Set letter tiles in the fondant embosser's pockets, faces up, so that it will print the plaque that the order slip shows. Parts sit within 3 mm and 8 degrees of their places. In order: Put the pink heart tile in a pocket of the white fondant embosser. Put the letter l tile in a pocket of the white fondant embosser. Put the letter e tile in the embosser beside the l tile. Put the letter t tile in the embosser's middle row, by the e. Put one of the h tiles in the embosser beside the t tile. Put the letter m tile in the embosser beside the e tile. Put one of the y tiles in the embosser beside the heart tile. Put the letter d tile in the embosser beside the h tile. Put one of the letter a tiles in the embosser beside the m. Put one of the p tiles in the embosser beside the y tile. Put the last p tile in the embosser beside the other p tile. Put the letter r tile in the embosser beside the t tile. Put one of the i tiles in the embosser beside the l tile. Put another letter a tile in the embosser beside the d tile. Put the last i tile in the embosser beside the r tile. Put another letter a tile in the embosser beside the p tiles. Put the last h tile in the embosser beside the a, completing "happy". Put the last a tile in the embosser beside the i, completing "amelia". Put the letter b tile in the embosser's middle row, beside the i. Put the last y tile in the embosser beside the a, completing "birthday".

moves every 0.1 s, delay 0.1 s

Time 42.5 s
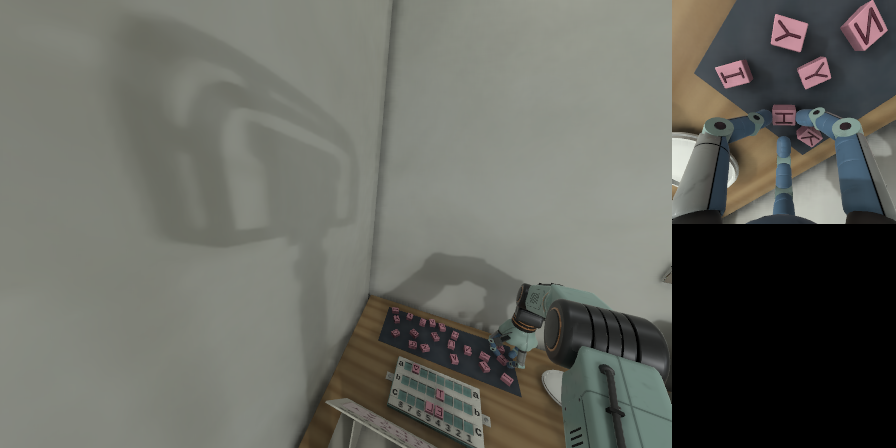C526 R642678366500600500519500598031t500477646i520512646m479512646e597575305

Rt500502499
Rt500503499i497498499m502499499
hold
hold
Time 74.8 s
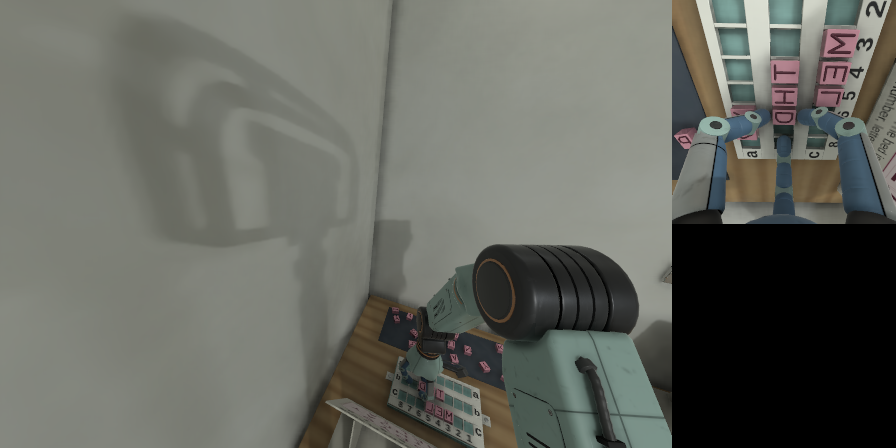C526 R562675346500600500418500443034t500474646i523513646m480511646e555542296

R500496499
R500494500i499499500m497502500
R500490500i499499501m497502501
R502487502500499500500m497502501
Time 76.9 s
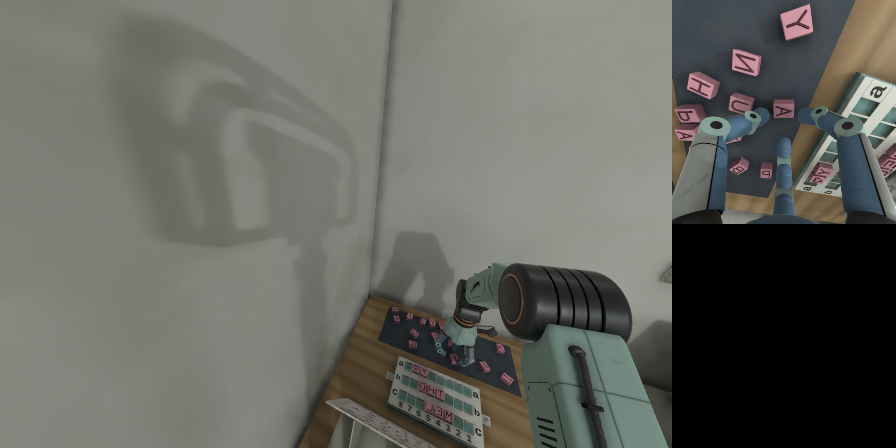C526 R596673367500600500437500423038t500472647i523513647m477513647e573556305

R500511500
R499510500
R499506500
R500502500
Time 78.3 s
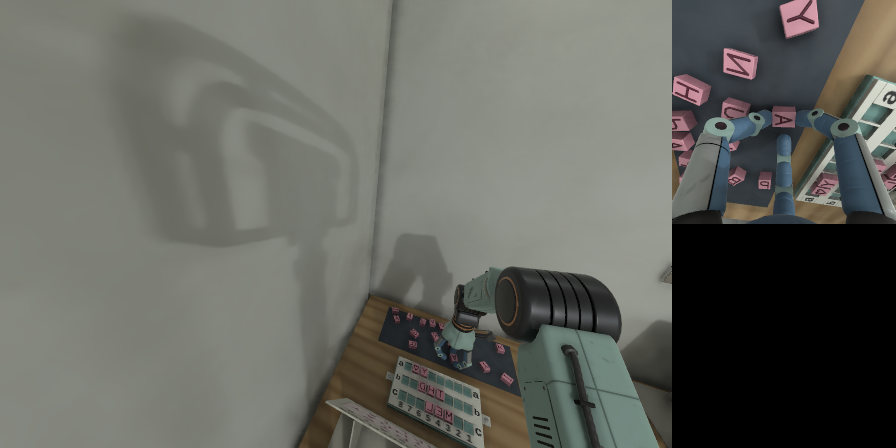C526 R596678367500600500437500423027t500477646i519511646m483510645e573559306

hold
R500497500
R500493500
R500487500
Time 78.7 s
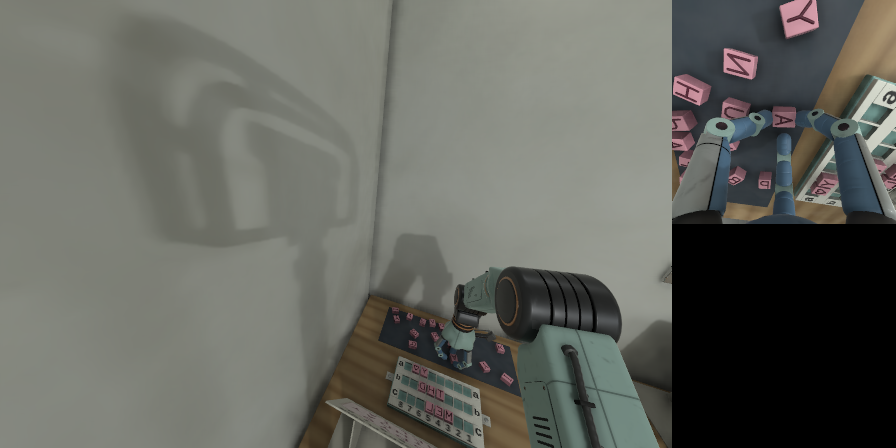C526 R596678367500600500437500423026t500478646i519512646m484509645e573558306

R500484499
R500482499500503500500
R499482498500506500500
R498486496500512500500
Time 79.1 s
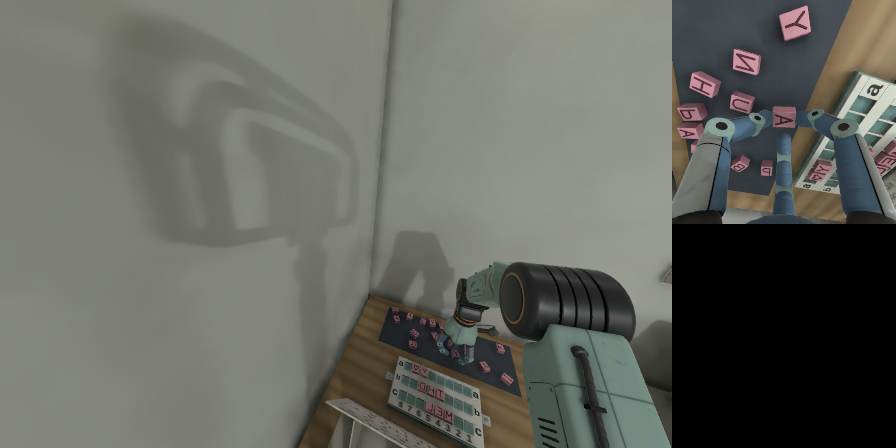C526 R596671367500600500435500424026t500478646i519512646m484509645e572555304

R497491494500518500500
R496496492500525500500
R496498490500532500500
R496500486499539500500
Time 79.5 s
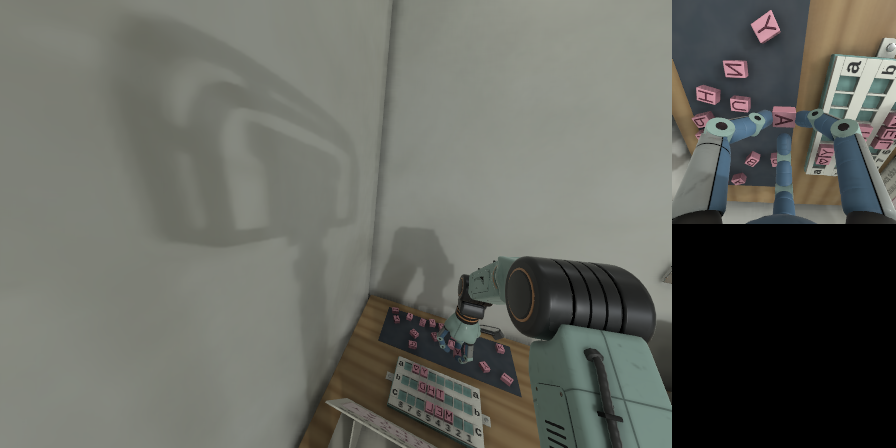C526 R595667364500600500418500443026t500478646i519512646m484509645e571550301

R496500484499543500500
R495500483500547500500
R495500482500548500500i499496499
R496500480500549500500
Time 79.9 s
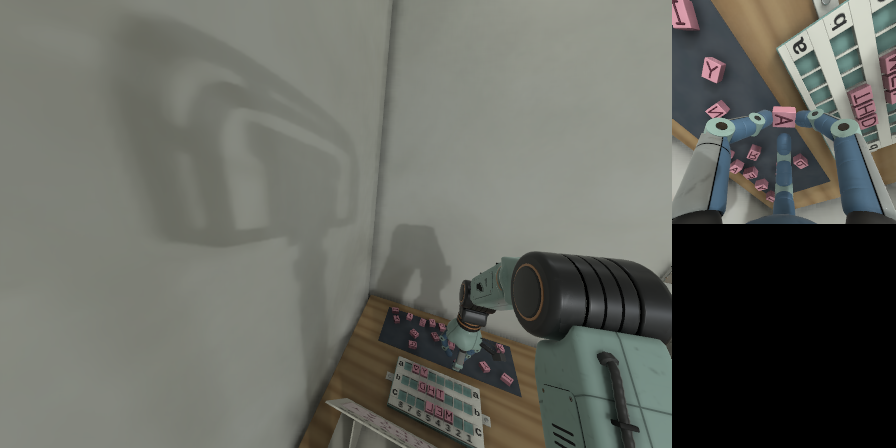C526 R593667358500600500400500502026t500478646i519512646m484509645e570546298

R497500479500549500500
R496500478500549500500
R496500477499549500500
R496500476499549500500
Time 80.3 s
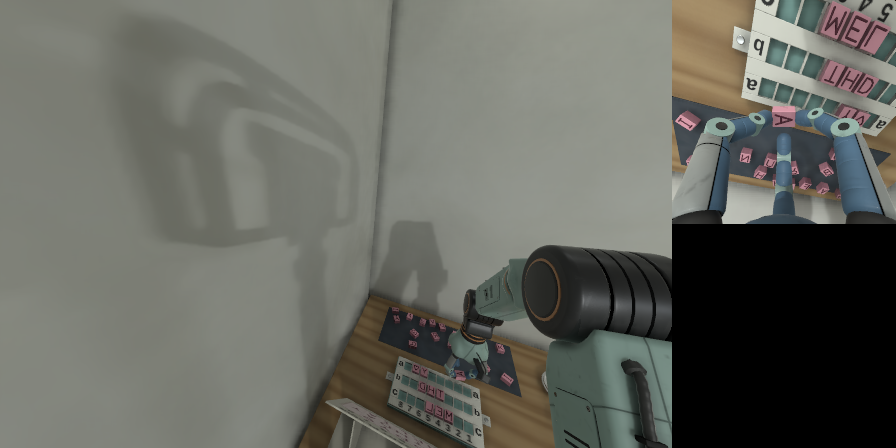C526 R591667349500600501427500568026t500478646i519511646m484509645e569541294

R495499476500549500500
R494500475500550500500
R494500474500549500500
R494500475500547501500
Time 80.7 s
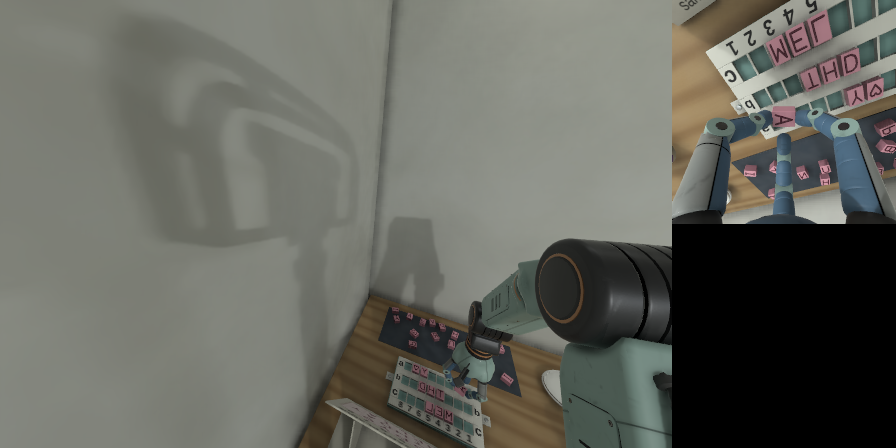C526 R589667338500600500493500600026t500478646i519511646m484509645e567537289

R493500476500546501500
R493500478499541500500
R493502480499535500500
R495506485500528500500
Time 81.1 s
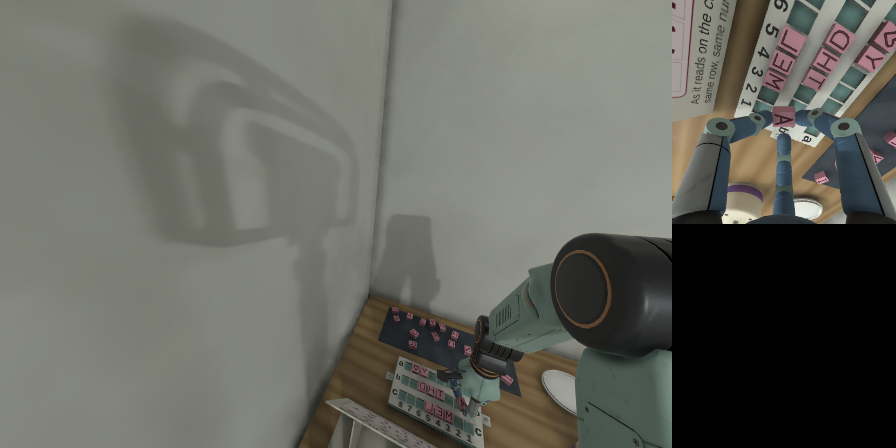C526 R586667328500600500557500582026t500478646i519511646m484509645e566533284

R496509488500522500500
R497508492500515500500
R498506495500509500500
R499504498500504500500
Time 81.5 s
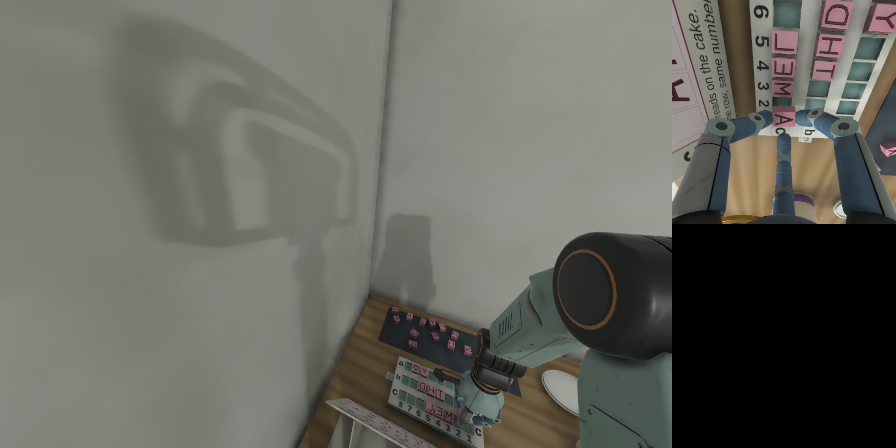C526 R584670322500600500581500559026t500478646i519511646m484509645e565532283

hold
hold
hold
R499502501
R498505501499501500500i497498499
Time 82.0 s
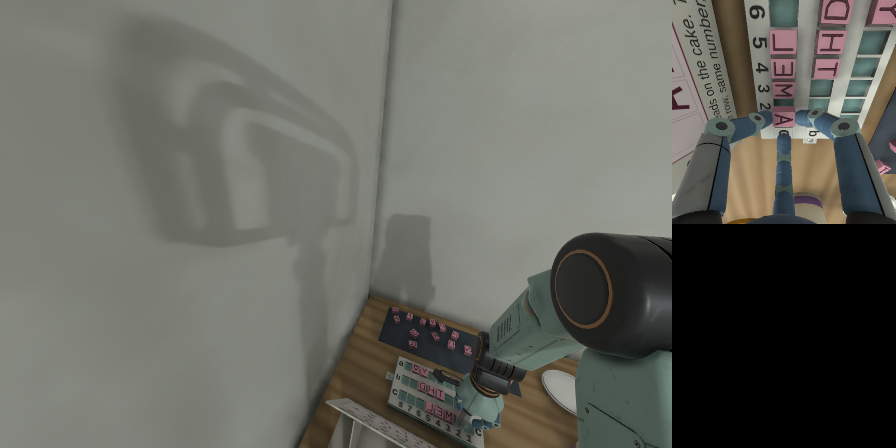C526 R584671322500600500583500556026t500478646i519511646m484509645e566533284

R498507500
R499507500
R500506500
R500504500
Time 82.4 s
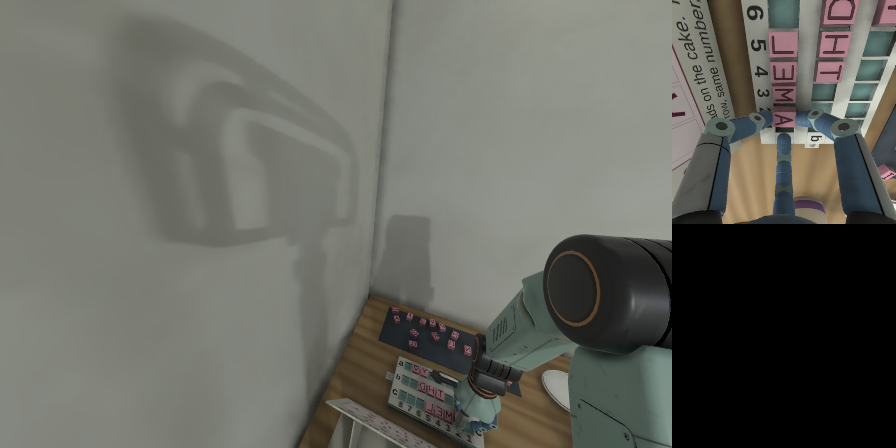C526 R583674322500600499584501555026t500478646i519512646m484509645e566534286

R500504500
R500504500
hold
hold
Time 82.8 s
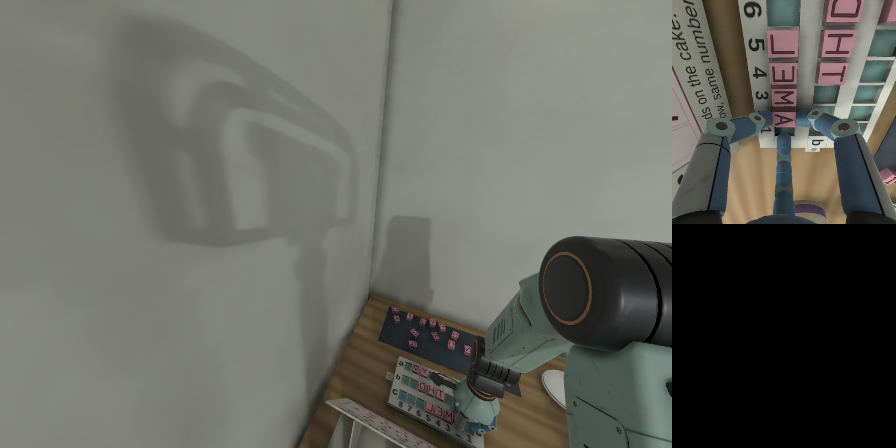C526 R583675322500600499584500555026t500478646i519512646m484509645e566536287

hold
Rt500501500i499498500
Rt500499500i499500500
Rt500498500i502501500m498501500
Rt500496500i504502500m496502500
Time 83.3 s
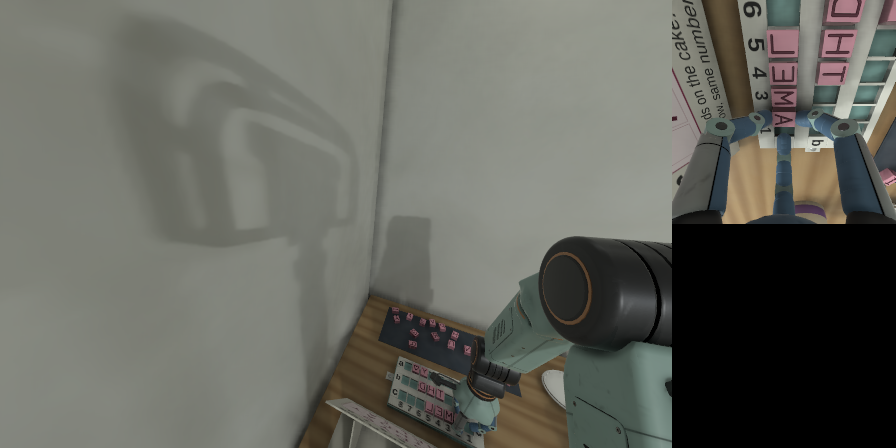C526 R583675322500600499583500555027t500477647i519512646m484509645e566536288

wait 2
Ri502501500
Rt500499500
hold
R500499500t500499500
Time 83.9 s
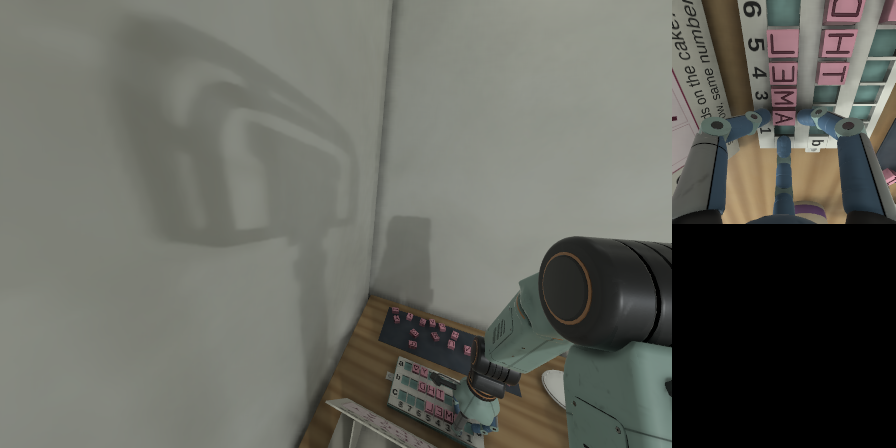C526 R583675322500600499583500555034t500474646i523513646m480511645e566536288

R500498499t500499500
R500495499m498501500
R500492500m497502501
R500488501
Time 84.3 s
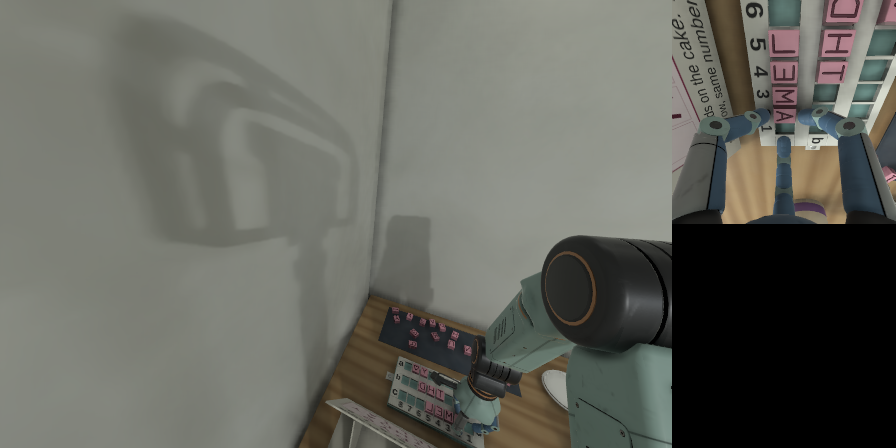C526 R583674322500600499583500555036t500473646i523514646m479512645e566535287

R499487504500503500500
R497489511500508500500i501500501m499501501
R494493523500517500500
R490496537500528500500
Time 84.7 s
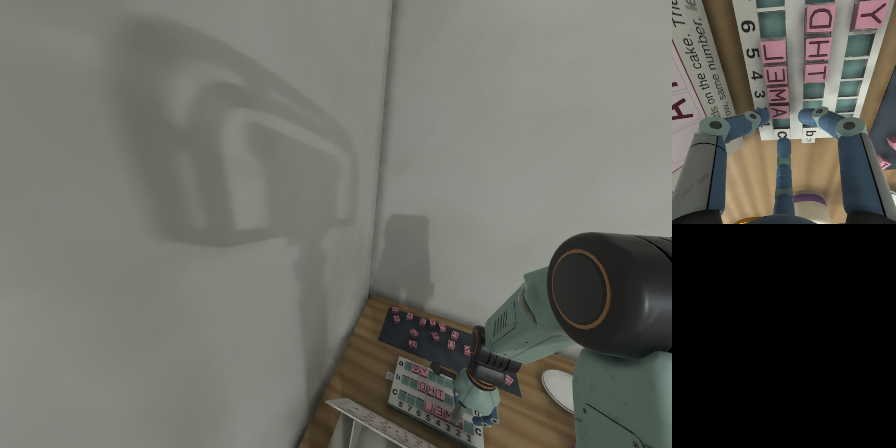C526 R582669325500600499588500548038t500473646i524514646m477513646e565533284

R487498548500535500500
R484500555500539500500
R483501557501542500500
R482502559501543500500
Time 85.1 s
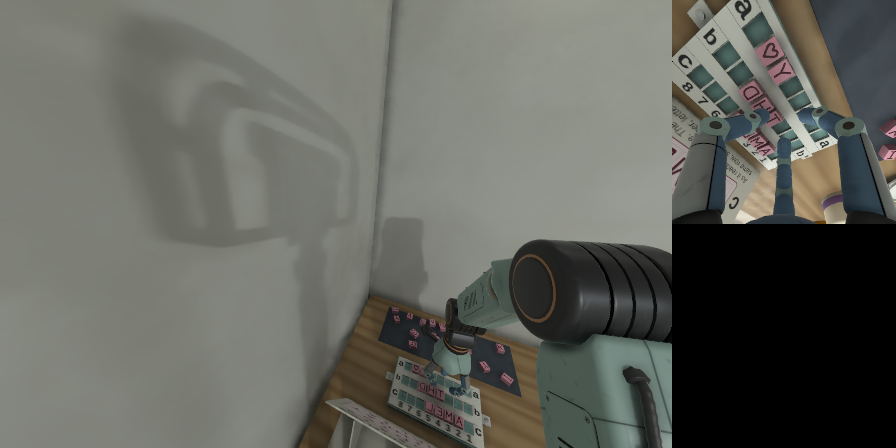C526 R577668346500600499600500496039t500473646i524514647m477514647e562538292

R483505557501542500500
R484510555501540499500
R487512545501532500500
R491511531501522500500
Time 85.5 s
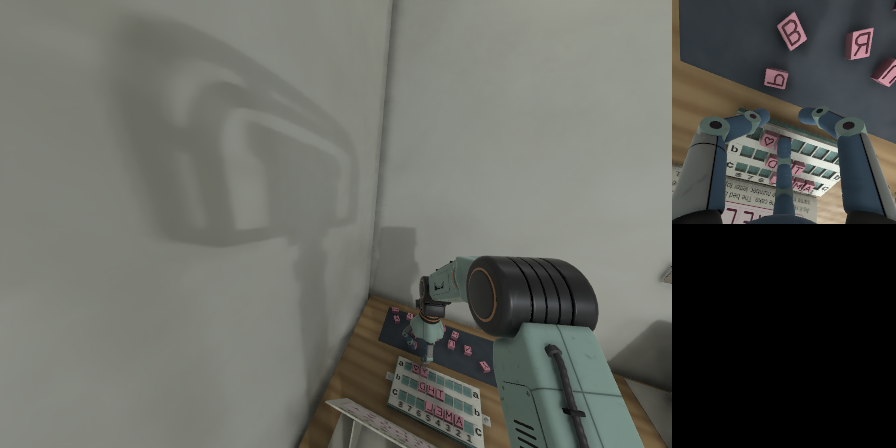C526 R570671370500600499580499441039t500473646i524514647m477514647e560551304

R496507516502512500500
R498503506
R500500501501501500500
hold
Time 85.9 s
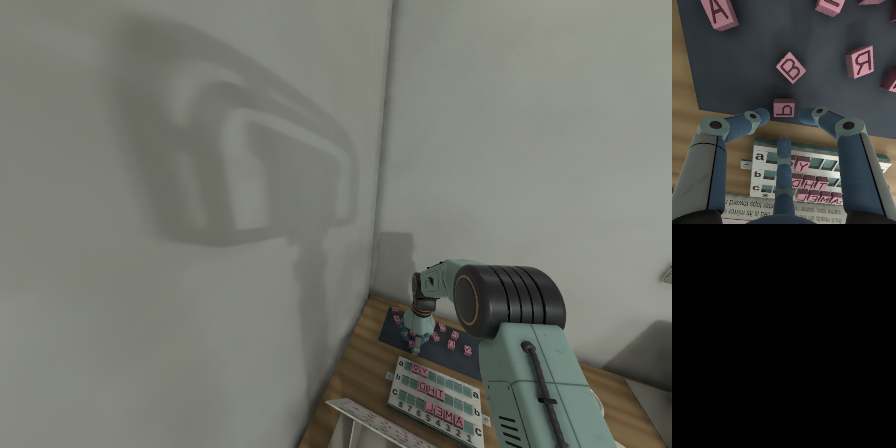C526 R568673377500600500570500429039t500473646i524514647m477514647e559558309

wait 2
R500505499
R499509500
R499511500
R500510500
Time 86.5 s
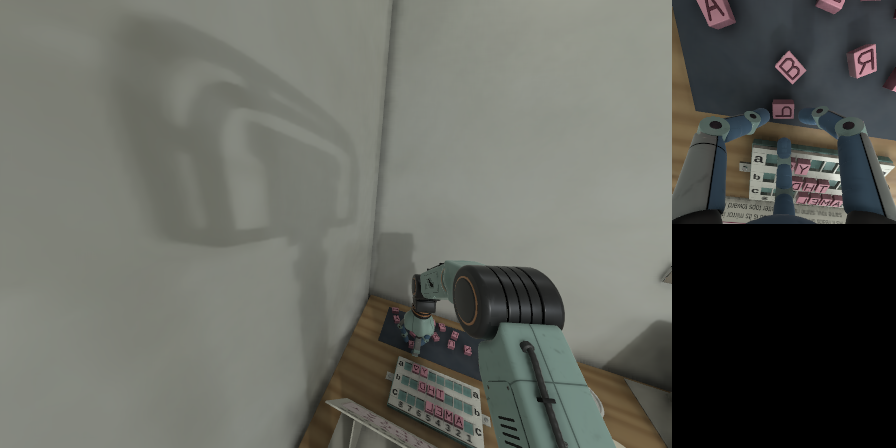C526 R568675377500600500570500429039t500473646i524514647m477514647e559559309

hold
R500502500
hold
hold
Rt500504500i495497500m505497500
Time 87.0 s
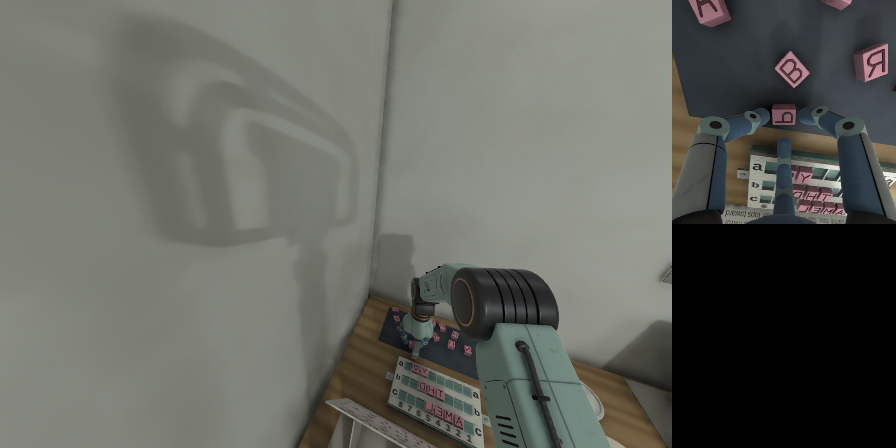C526 R568678377500600500570500429039t500473646i524514647m477514647e559561310

hold
Rt500504501
Rt500502500i497498499m503498499
Rt500503499i496498498m504498498
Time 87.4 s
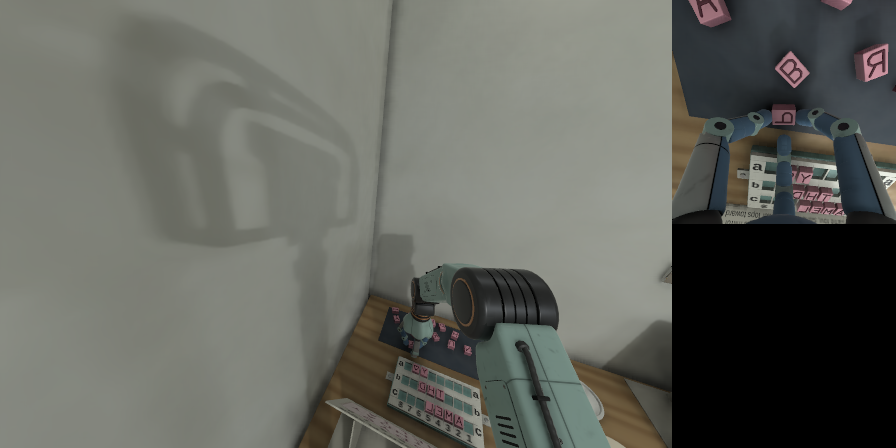C526 R568678377500600500570500429030t500476647i520512647m481511647e559561310

Rt500504498i495497498m504497498
Rm503498499
Rt500503499
hold
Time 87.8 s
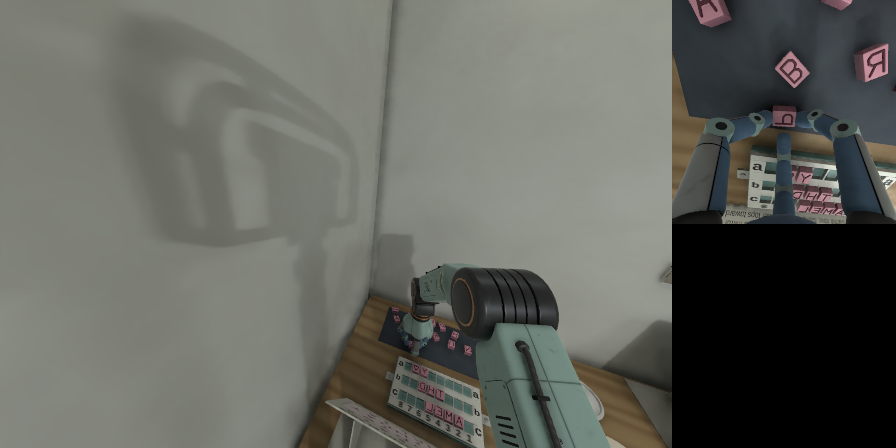C526 R568678377500600500570500429025t500478646i518512646m485509645e559561310

R500497500i498496499
R500493500
R500488500
R501484499500499500500
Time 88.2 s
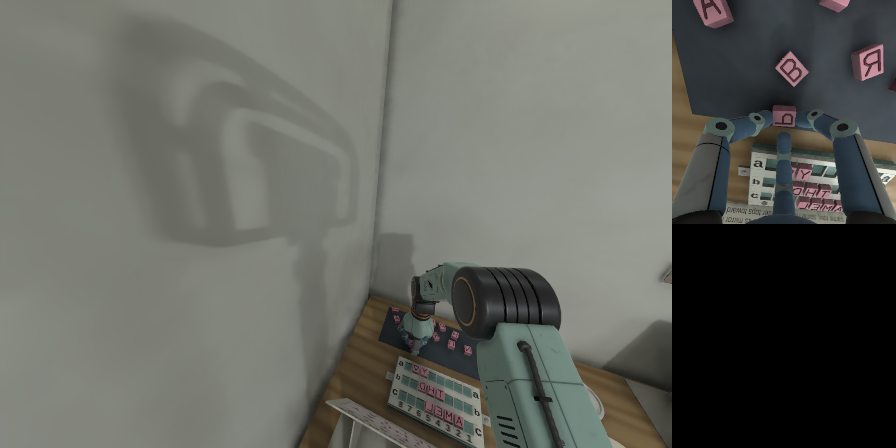C526 R568676377500600500570500429025t500478646i518512646m485508645e559560310

R502481495500493500500
R504481488499484500500
R508485479499470500500
R511491471500458500500
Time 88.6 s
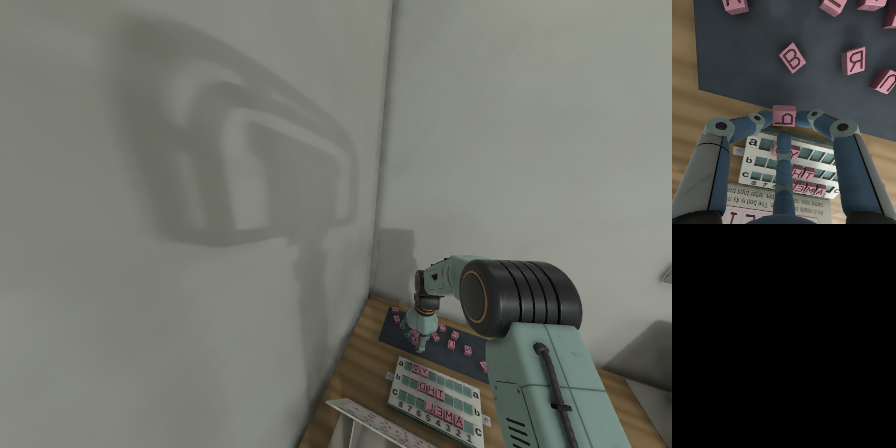C526 R569668373500600500581500442025t500478646i518512646m486508645e559554306

R513496467500451500500
R513500467499449500500
R512505468499449500500
R510508471500453500500
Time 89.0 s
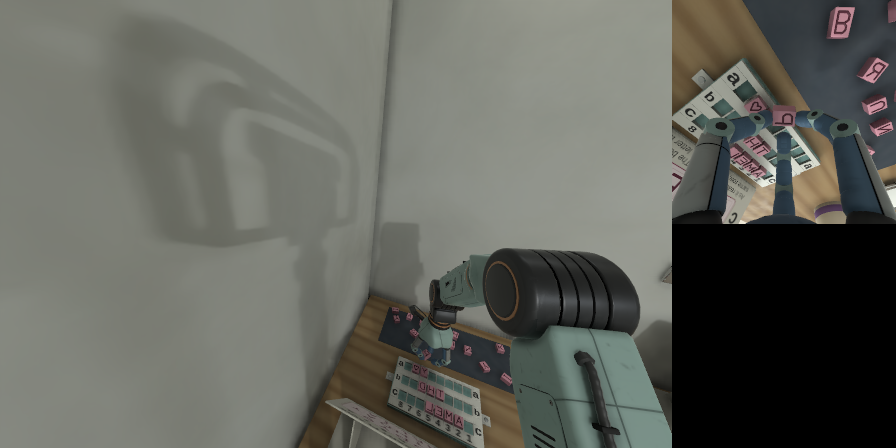C526 R574667359500600500599500511025t500478646i518512647m486508645e561545299

R508509478500465500500
R505508486499476500500
R502505494499488500500
hold
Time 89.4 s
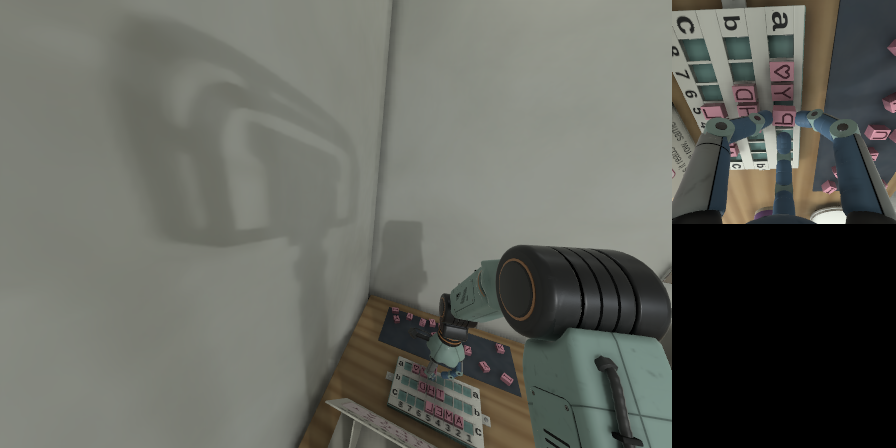C526 R577671350500600500584500555025t500478646i518512647m486508645e562543296

hold
hold
R500502501500498500500
R501505501500496500500
R501506501500496500500
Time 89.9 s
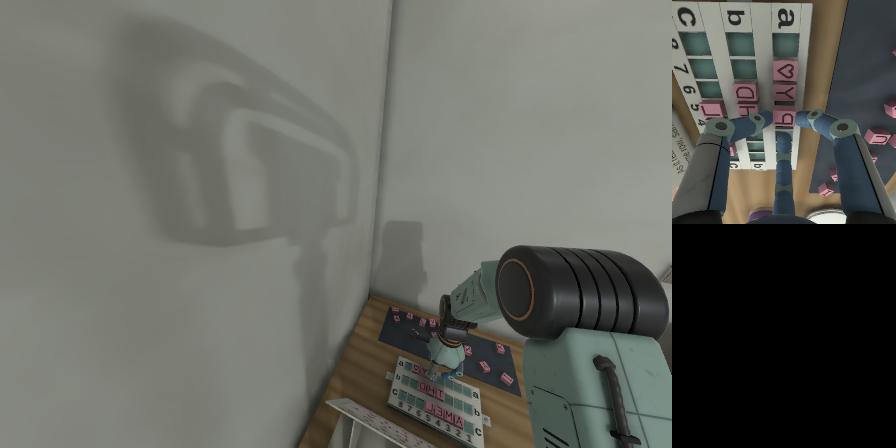C526 R577672351500600500582500557025t500478646i518512647m486508645e563543296

R500506500
R500506500
R500505500
R500504500
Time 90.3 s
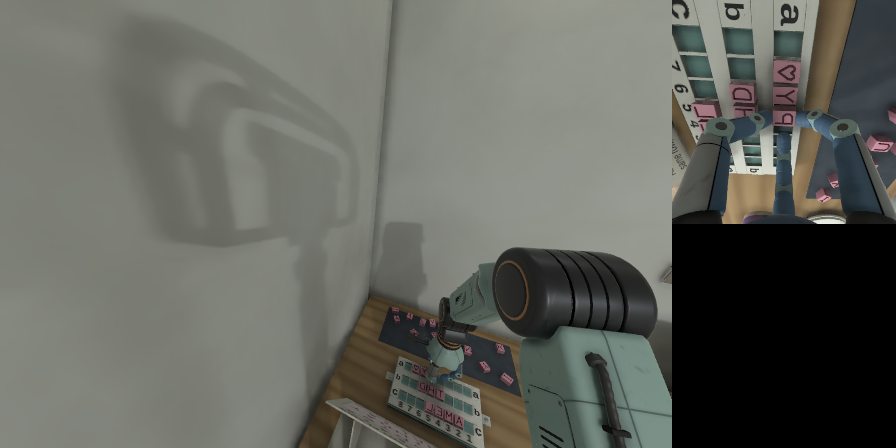C526 R578674351500600500580500560025t500478646i518512647m486508645e563545298

R500503500
R500502500
hold
hold
Rt500501500i499498500
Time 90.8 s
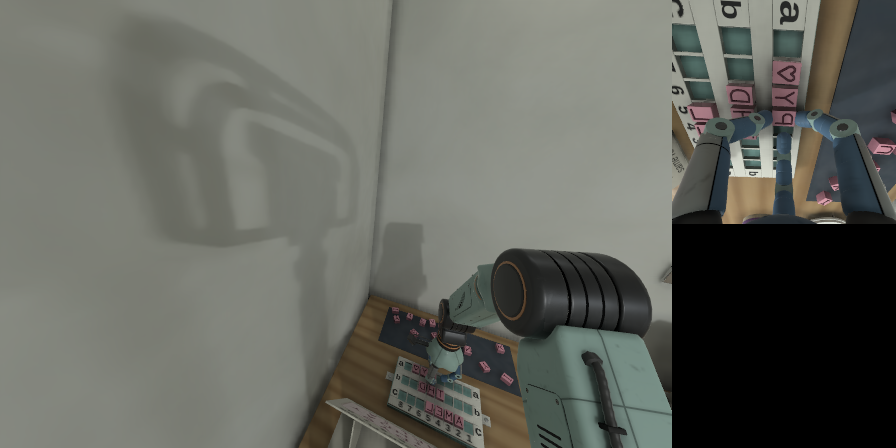C526 R577675351500600500580500560025t500478646i518511646m486508645e563545299

Rt500501500i499500500
Rt500498500i502501500m498501500
Rt500496500i504502500m496502500
Ri504502500
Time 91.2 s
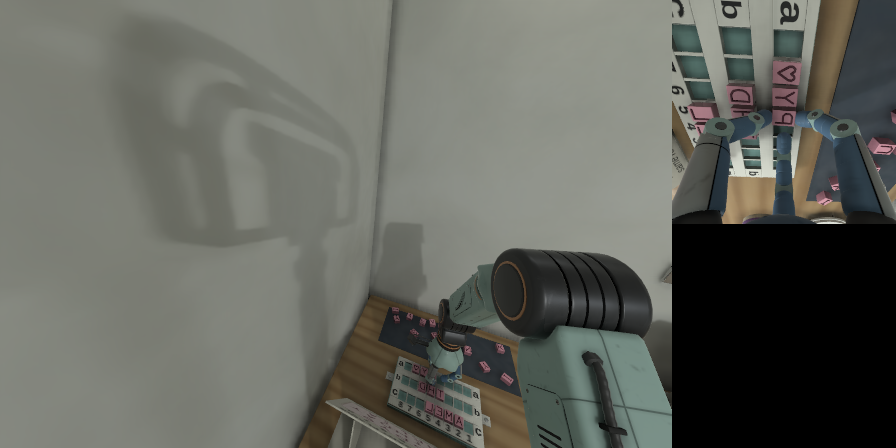C526 R577675351500600500580500560027t500476647i519512647m485509645e563545299

Rm497502500
Ri503501500
Ri502501500
hold
R500500499
R500498499
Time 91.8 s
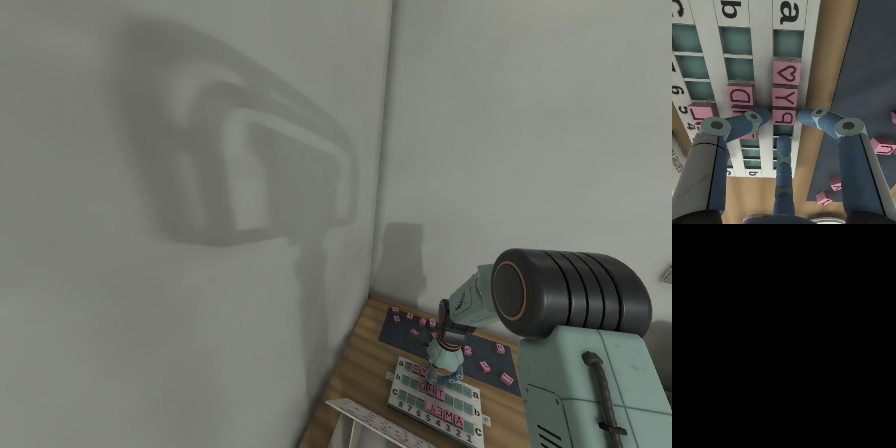C526 R577675351500600500580500560034t500473647i523514646m481511645e563545299

R500495500
R500491500m497502501
R500488500m496502501
R503488505500499499500
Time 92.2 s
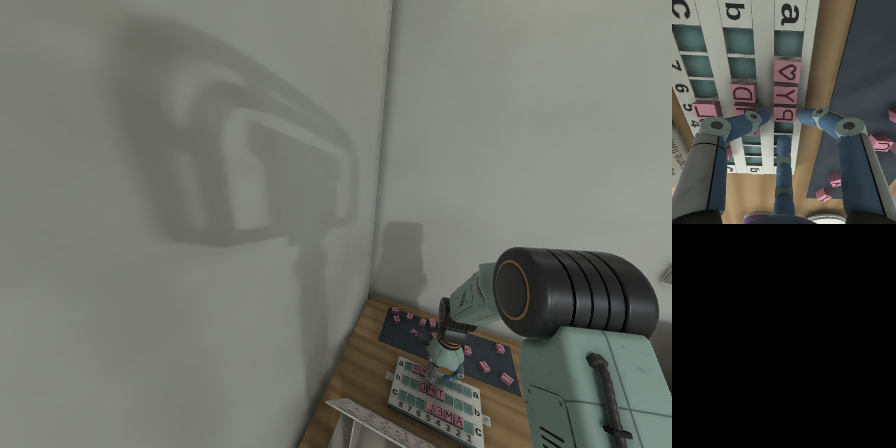C526 R577673350500600500580500560035t500473647i523514646m481511645e563544297

R508490514499498498500i500499500
R516493529498496497500m498501501
R525496545498493494500
R531498555498491492500
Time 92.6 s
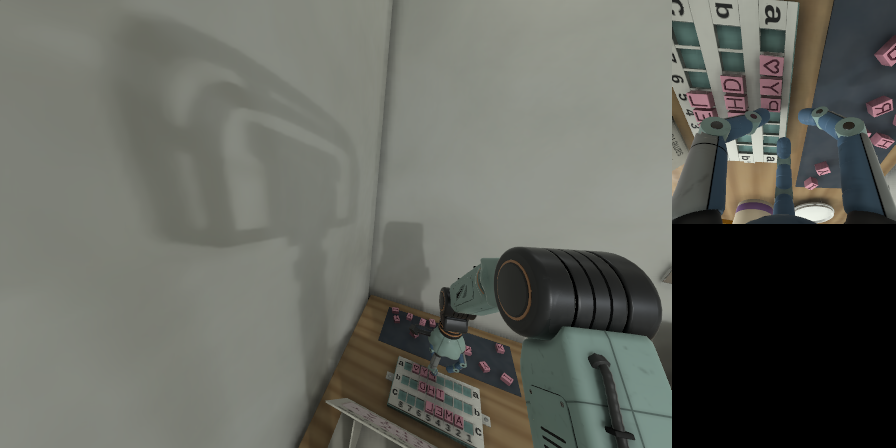C526 R581669357503600499578499562037t500473647i523514646m477513646e564545299

R534499559498490492500
R534503559498490492500
R533509558499491491500
R527512549500492492500
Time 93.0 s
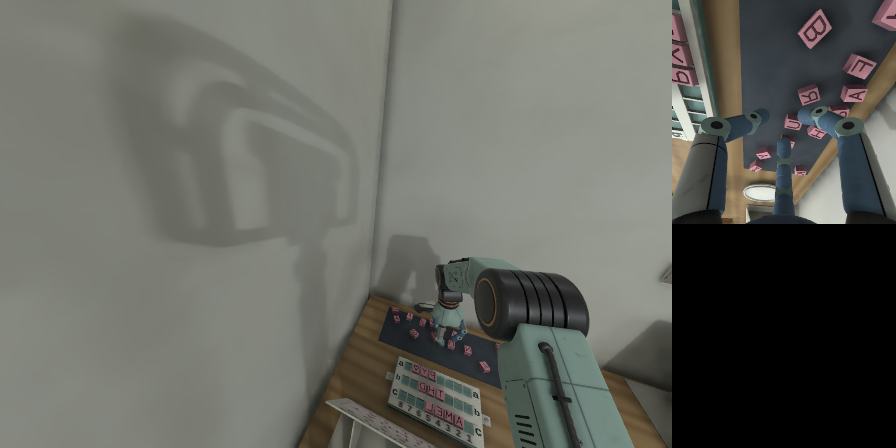C526 R596668381514599496568494573038t500473647i523513646m476513647e568564311

R519512535500494495500
R511509519501496497500
R504505508
hold
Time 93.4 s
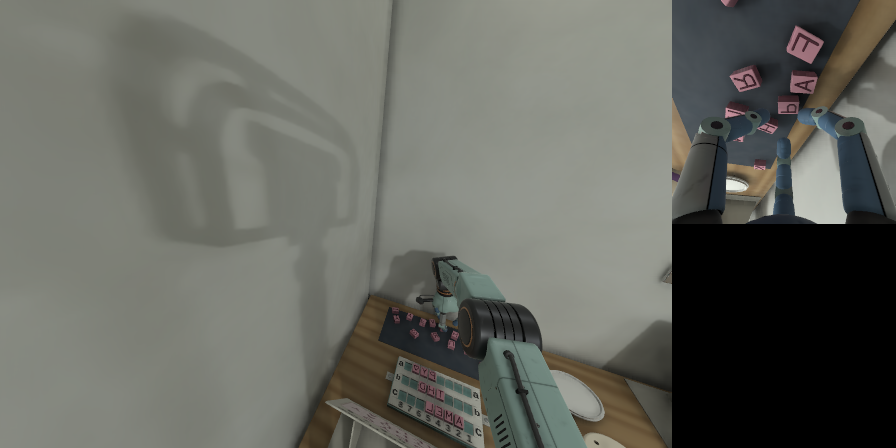C526 R605672396521598496561490579038t500473647i523513646m476513647e571586318

hold
R500500500
R500502500
R500506500
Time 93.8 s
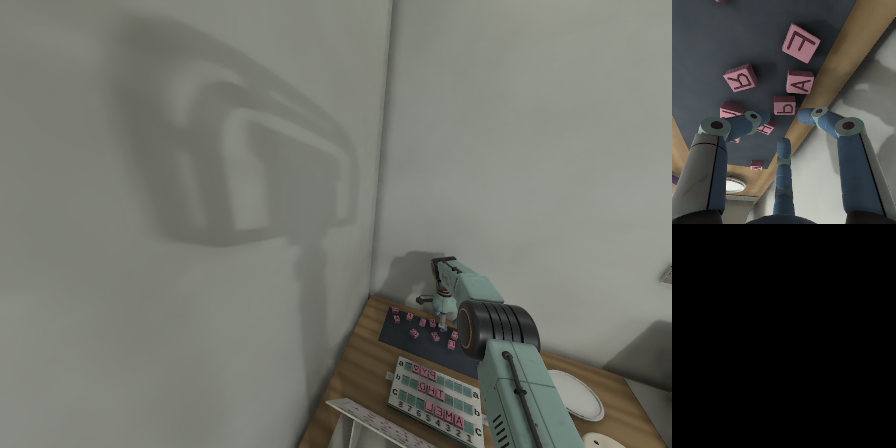C526 R605673397522597497560489579038t500473647i523513646m476513647e571587319

R500509500
R500510500
R500509500
hold
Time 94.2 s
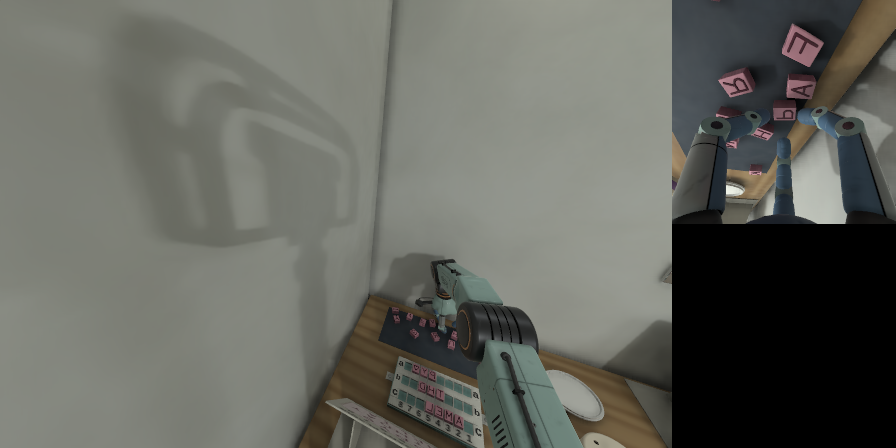C526 R605676397522597497560489579038t500473647i523513646m476513647e571588319

hold
hold
Rt500505500i496498500m505497500
hold
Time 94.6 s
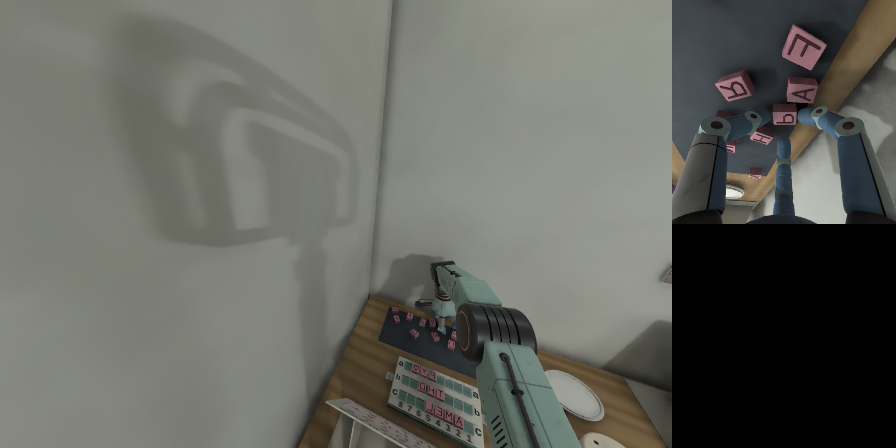C526 R605677397522597497560489579038t500473647i523513646m476513647e571589319

Rt500505500i496498500
Rt500503499i496498499m504498499
hold
Rt500504499i496497499m503498499
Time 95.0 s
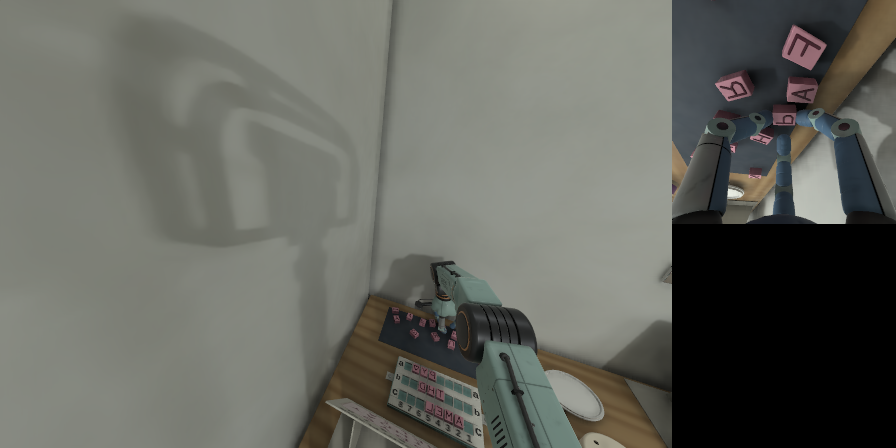C526 R605677397522597497560489579028t500478647i519512647m482510646e571589319

Rt500503499
Ri497496499
R500498500
R500495500i499497499
